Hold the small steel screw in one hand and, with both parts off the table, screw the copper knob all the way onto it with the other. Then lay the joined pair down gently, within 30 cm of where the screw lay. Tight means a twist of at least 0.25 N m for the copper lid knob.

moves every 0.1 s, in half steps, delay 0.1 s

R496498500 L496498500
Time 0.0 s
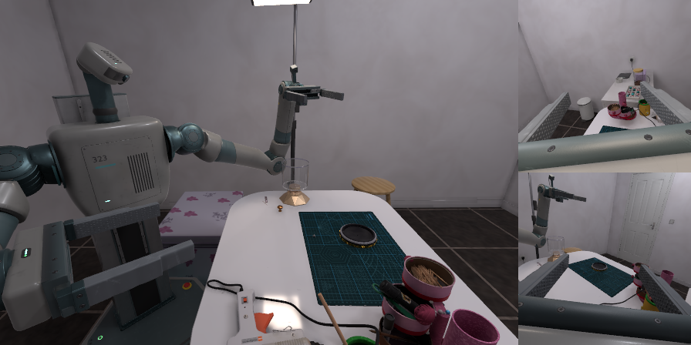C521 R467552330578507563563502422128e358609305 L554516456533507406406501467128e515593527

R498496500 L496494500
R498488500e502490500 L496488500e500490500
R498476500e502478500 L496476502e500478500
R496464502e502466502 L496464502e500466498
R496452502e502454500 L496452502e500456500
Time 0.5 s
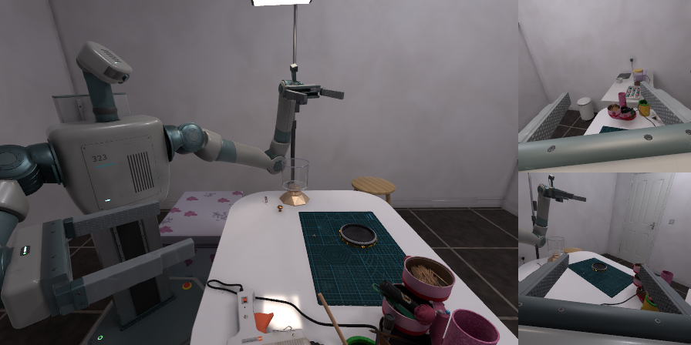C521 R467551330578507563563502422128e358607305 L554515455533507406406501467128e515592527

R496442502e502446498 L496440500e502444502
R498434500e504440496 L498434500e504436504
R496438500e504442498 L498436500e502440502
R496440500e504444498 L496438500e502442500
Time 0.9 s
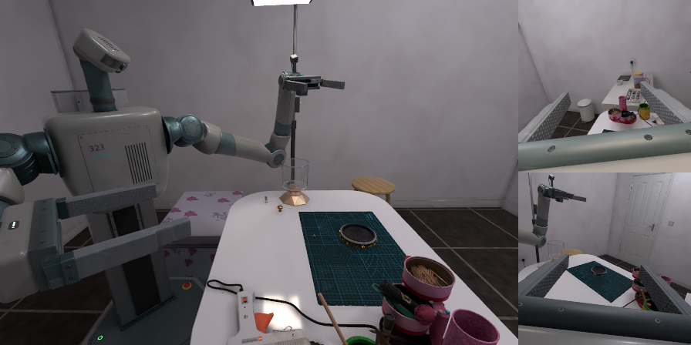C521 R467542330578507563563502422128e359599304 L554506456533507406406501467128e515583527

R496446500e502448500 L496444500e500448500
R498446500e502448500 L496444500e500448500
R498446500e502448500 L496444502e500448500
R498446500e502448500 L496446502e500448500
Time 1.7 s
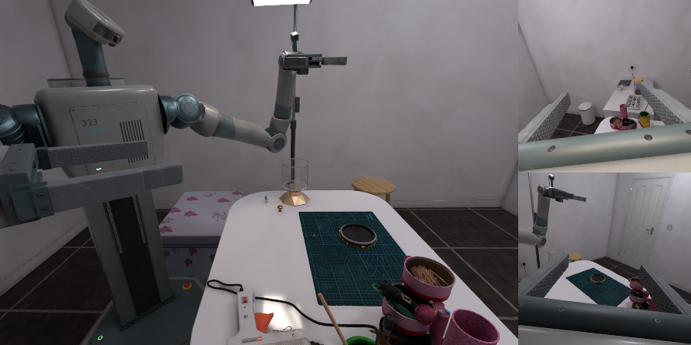C521 R467524330578507563563502422128e359581304 L554488456533507406406501467128e515565528

R496450500e500452502 L496450500e500452498
R496448500e502450502 L496448500e500450498
R498448500e502448502 L496446502e500448498
R498444500e502446500 L496442502e500446500
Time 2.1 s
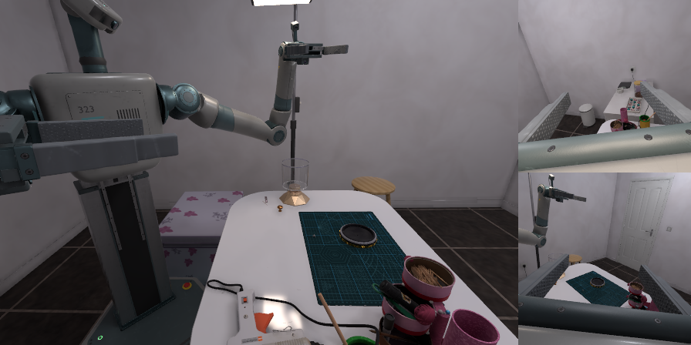C521 R467515330578507563563502422128e359573304 L554479456533507406406501467128e515556527

R498446500e502446500 L496444502e500448500
R496446502e502448500 L496444500e500448500
R496446502e502448500 L496446500e500448500
R496446502e502448500 L496446500e500450500
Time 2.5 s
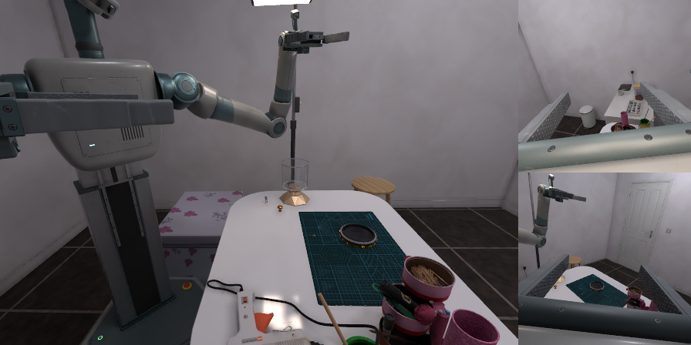C521 R467506330578507563563502422128e359564304 L554470456533507406406501467128e515547528

R496448500e502448500 L496448500e500450500
R496452500e500452502 L496452502e498456498
R496462500e497458506 L496460500e497464494
R496474500e499472506 L496472500
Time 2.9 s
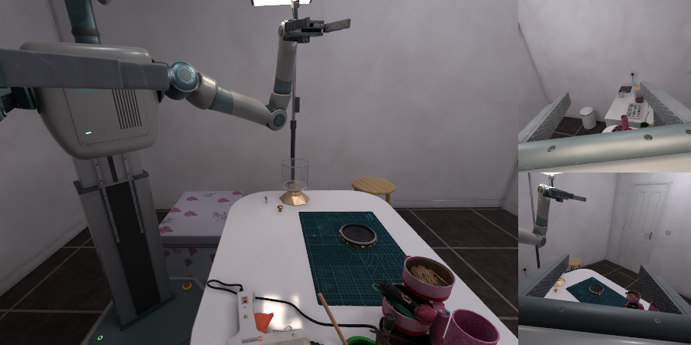C521 R467498330578507563563502422128e359555304 L554462456533507406406501467128e515539528

Re500486504
hold
hold
hold
L496496500
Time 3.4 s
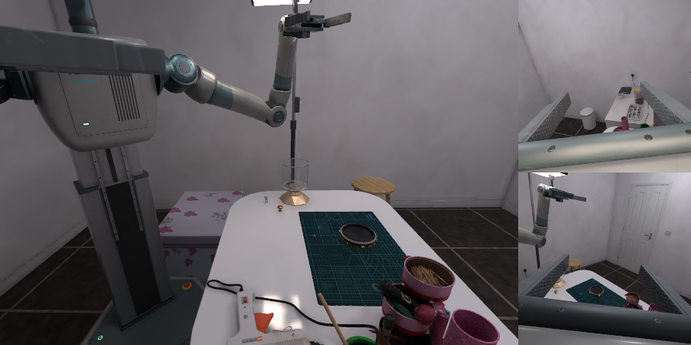C521 R467495330578507563563502422128e358552305 L554459455533507406406501467128e515536527

L498502496502500502500
L501512488503498506500
L506524479507498513500
L510538467510496519500e502498498
L513550459513494526500e504496496
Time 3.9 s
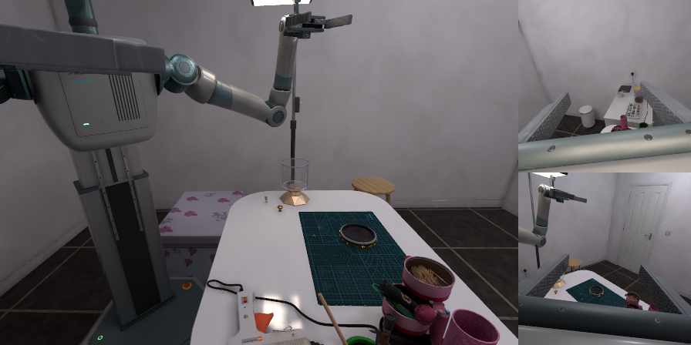C521 R467495330578507563563502422128e358551305 L555461454533510406406498467128e514536527

L513564451515492530500e505498494
L516578445518490534500e502496500
L516594441520488538500e502496500
L517608439524484541500e502494502
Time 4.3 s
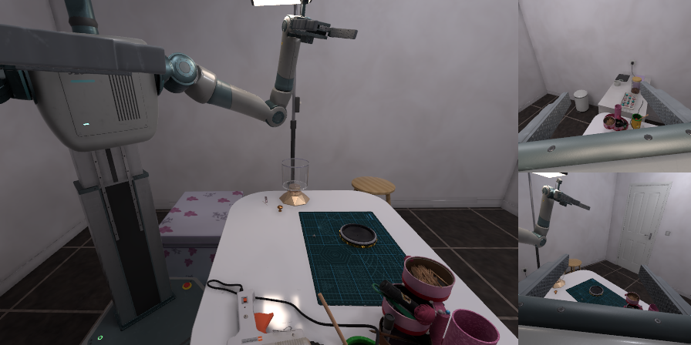C521 R467495329578507563563502422128e358551305 L558471446534523409409486462128e515535527

L515622439525480545500e502496500
L511632441527476545500e502494502
L506644446529472547500e502496502
L499654454531468546500e502494502
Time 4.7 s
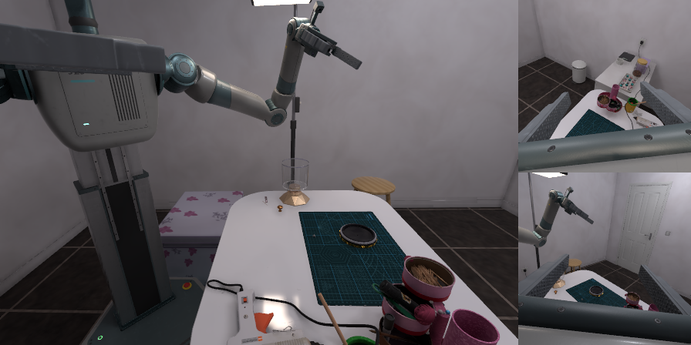C521 R467495330578507563563502422128e358551305 L561491436535544417419469450128e515535527

L494664463531464546500e502494502
L487670472531462544500e500496504
L480676484532458540500
L474678495534456536500e502496500
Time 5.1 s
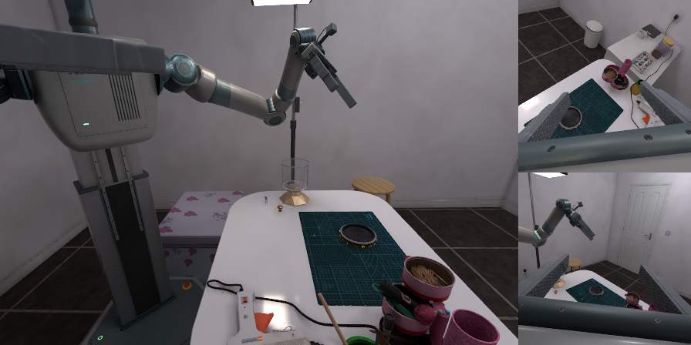C521 R467495330578507563563502422128e358551305 L561518428535567434441461430128e515534527

L467676508535452532500e502496500
L462672520533450528500e502494502
L454668531532450524500e500496502
L449662543530450517500e500496500
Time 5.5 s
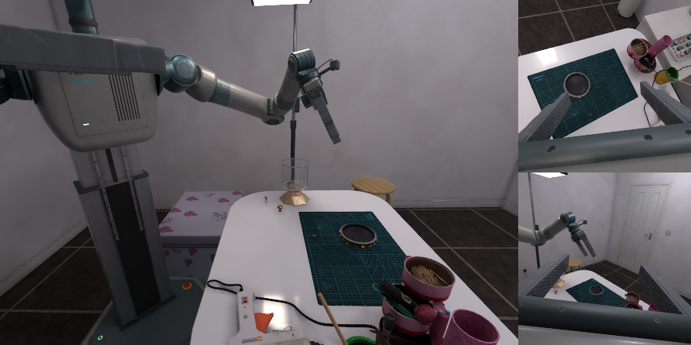C521 R467495330578507563563502422128e358551305 L557548429534584458470467410128e515534528

L444654552529452513500e498500502
L441644560527452509500e498502502
L438634566526454505500e498502502
L438622572524456501500e498502504
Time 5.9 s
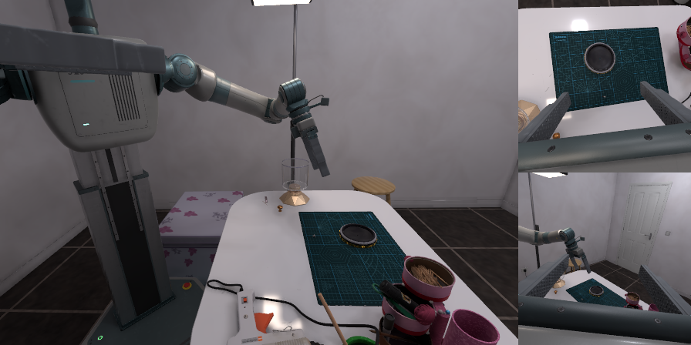C521 R467495330578507563563502422128e358551305 L549576436535592483500482402128e514533529

L435610575520460498500e496502504
L435598577519462496500e493506505
L437586578515464494500e493504505
L439574576513468491500e493504505
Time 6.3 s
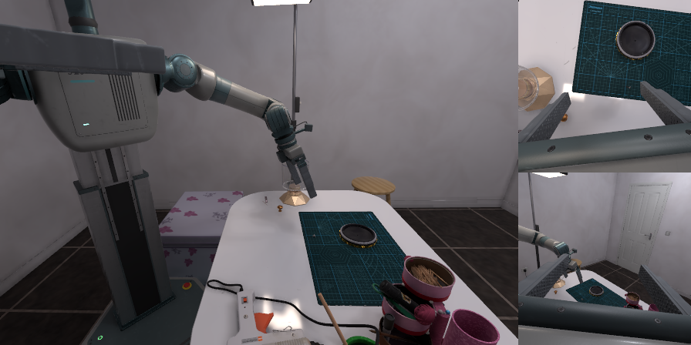C521 R467495329578507563563502422128e358551305 L538596448537593504524495403128e513533531

L442564572511472491500e495502506
L444556568511474491500e496506504
L449548563509478493500e496504504
L453540557507480493500e496502504
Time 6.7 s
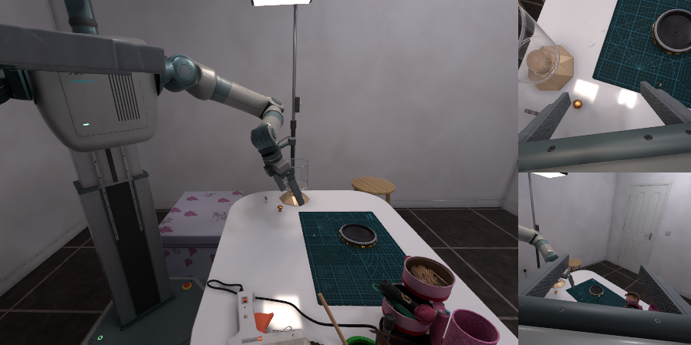C521 R467495330578507563563502422128e358552305 L529608460540590517541499409128e512533532

L458532552505484492500e496502504
L463524544503486492500e498500504
L470518537503488494500e498502502
L477512530502490496500e498502502
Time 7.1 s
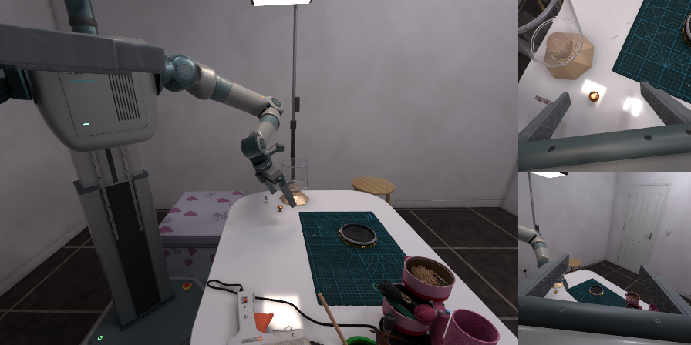C521 R467495330578507563563502422128e358551305 L522614469542588524550500413128e511533533

L484508520e498502500
L489504513
hold
hold
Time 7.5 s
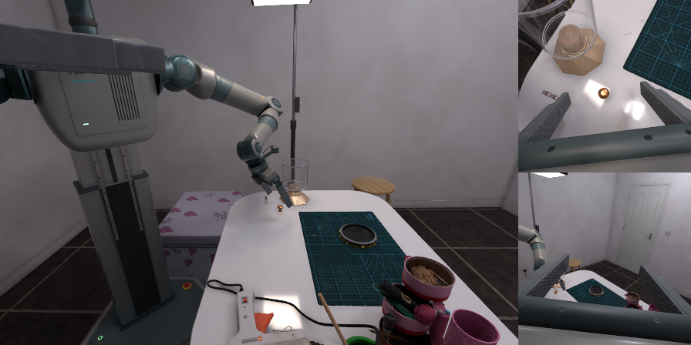C521 R467495329578507563563502422128e358551305 L519616473542587527554500416128e511533534

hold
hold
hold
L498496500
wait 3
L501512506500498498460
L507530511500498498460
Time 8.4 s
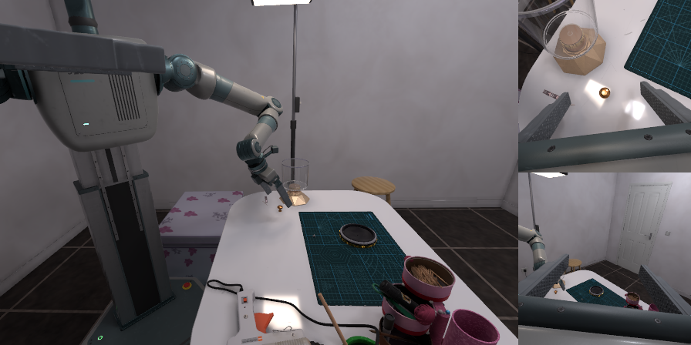C521 R467495330578507563563502422128e358551305 L518616474542587527554500416128e511533534

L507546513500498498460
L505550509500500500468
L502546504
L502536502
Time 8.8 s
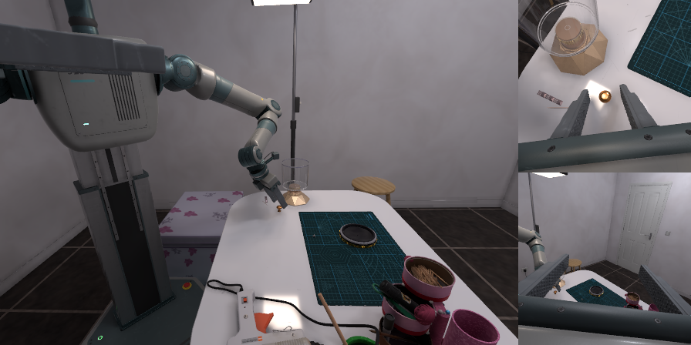C521 R467495330578507563563502422128e358551305 L520623475542586527554500416056e510535534

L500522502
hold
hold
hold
